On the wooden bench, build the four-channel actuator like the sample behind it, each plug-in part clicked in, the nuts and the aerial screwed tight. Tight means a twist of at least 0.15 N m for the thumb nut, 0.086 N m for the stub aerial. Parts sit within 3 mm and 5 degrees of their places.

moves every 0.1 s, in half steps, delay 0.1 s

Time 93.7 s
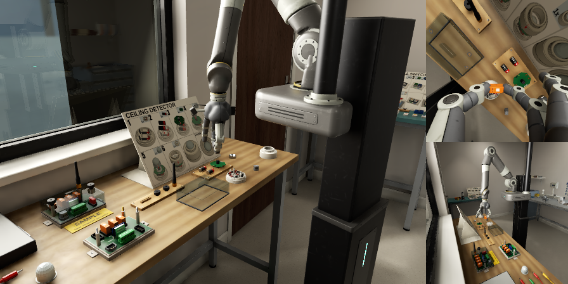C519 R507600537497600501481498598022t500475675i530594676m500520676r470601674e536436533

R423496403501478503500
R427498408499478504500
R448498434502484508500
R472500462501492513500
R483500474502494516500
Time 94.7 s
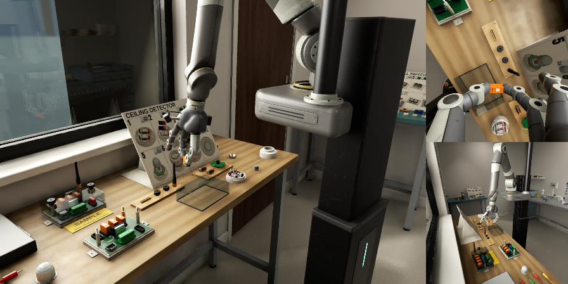C519 R483599506481598503459490591022t500475675i530594676m500520676r470601674e520435497

R437500422499480519500e486514428
R429504412498478518500e484518431
R425506407496478517500
R425506404494480513500
R425506407494480506500
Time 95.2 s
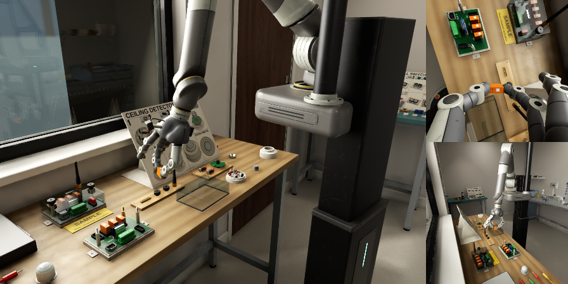C519 R463600481465593495444483581022t500475675i530594676m500520676r470601674e515440478

R426510409494480498500
R426512409496480492500
R425514411497482486500
R423518410499484483500
R422526412499484483500e438588550
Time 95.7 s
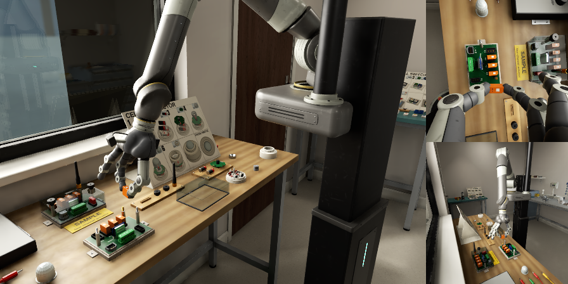C519 R442603455473595487429490570022t500475675i530594676m500520676r470601674e506449485

R426540412499486487500e440598515
R441550427500488493500e452590485
R467556456e468570476
R488550482501496503500e481546482
R498532499
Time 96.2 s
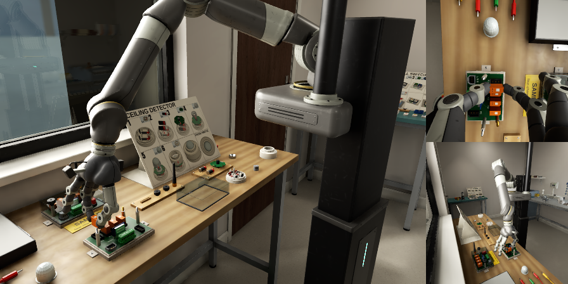C519 R428616437484598485422496562022t500475675i530594676m500520676r470601674e492473488

R501516503
hold
R501502498
hold
hold
R500506500
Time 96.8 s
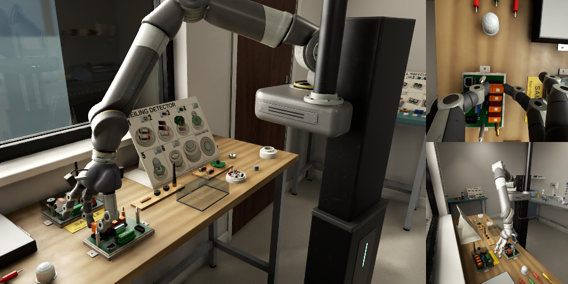C519 R427620437482597485421495562022t500475675i530594676m500520676r470601674e490477486

R501512498502502501500
R501514498
R500514500
R500514500
R500518500
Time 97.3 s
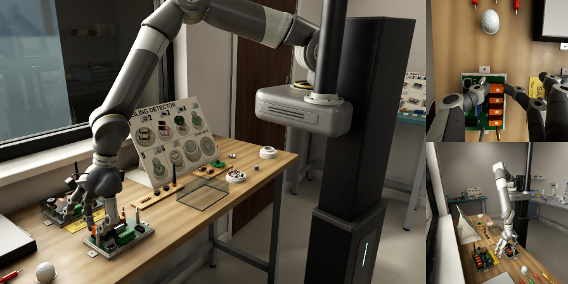C519 R428622436482597486422495562022t500475674i530594676m500520676r470601674e490478485

R500522500
R500524500
R499526502
R499530502
hold
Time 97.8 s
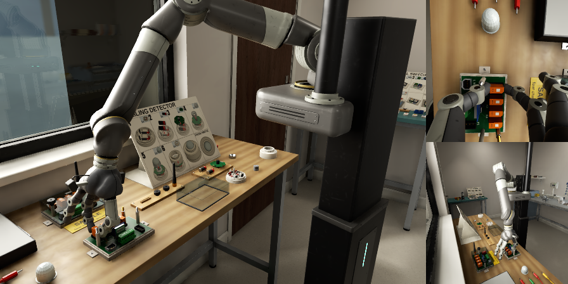C519 R428624436482597485422495562021t500476674i530594676m500520676r470601674e489480484

hold
R499516502
R499508502
R499502502
R500498500
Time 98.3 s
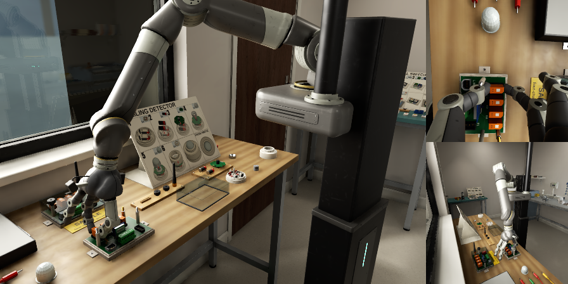C519 R428624436482597485422495562021t500476674i530594676m500520676r470601674e489479484

hold
R500498500
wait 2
Rt500517494m500474489
R499500502498502499500t500501500m500499500
Rt500499500m500501500
